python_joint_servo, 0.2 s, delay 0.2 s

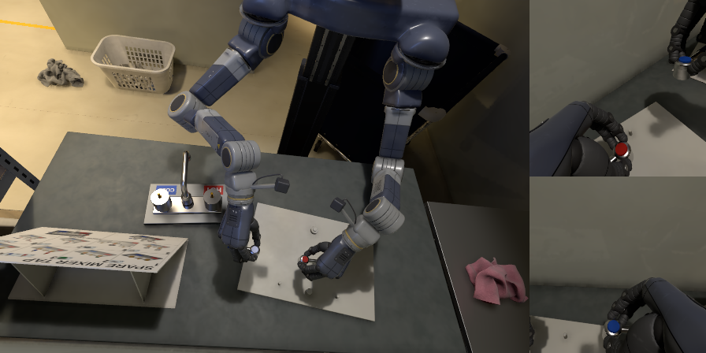R joints 30 61 -63 88 39 -72 64, 613 -70 176, 8 43 -90, 98 -19 0, 18, tips 15 29 124, 24 62 125, 6 62 125, -10 41 57, -22 41 52. L joints 21 38 -34 85 39 -75 18, 580 75 107, -9 -43 -90, -98 18 1, 18, tips 15 -31 124, 24 -63 125, 6 -63 126, -10 -41 57, -22 -41 52. Torso joints 629. Base. Camera 805 -75 828, -52 -2 -85, -24 96 12
right.servo_j([0.523, 1.062, -1.106, 1.540, 0.676, -1.252, 1.109])
right.gripper.move(0.018)
right.move_thumb(0.015, 0.029, 0.124)
right.move_index(0.024, 0.062, 0.125)
right.move_middle(0.006, 0.062, 0.125)
right.move_ring(-0.010, 0.041, 0.057)
right.move_little(-0.022, 0.041, 0.052)
left.servo_j([0.365, 0.665, -0.593, 1.475, 0.678, -1.311, 0.306])
left.gripper.move(0.018)
left.move_thumb(0.015, -0.031, 0.124)
left.move_index(0.024, -0.063, 0.125)
left.move_middle(0.006, -0.063, 0.126)
left.move_ring(-0.010, -0.041, 0.057)
left.move_little(-0.022, -0.041, 0.052)
torso.move(0.629)
base.move(0.000, 0.000, 0.000)

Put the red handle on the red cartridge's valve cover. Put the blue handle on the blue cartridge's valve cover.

right.servo_j([0.821, 1.021, -1.085, 1.649, 0.868, -1.270, 0.825])
right.gripper.move(0.003)
right.move_thumb(0.017, 0.049, 0.117)
right.move_index(0.022, 0.050, 0.122)
right.move_middle(0.005, 0.052, 0.121)
right.move_ring(-0.010, 0.042, 0.056)
right.move_little(-0.021, 0.042, 0.051)
left.servo_j([0.175, 0.656, -0.663, 1.603, 0.475, -1.360, 0.659])
left.gripper.move(0.003)
left.move_thumb(0.017, -0.050, 0.118)
left.move_index(0.023, -0.055, 0.123)
left.move_middle(0.005, -0.052, 0.121)
left.move_ring(-0.010, -0.042, 0.056)
left.move_little(-0.021, -0.041, 0.051)
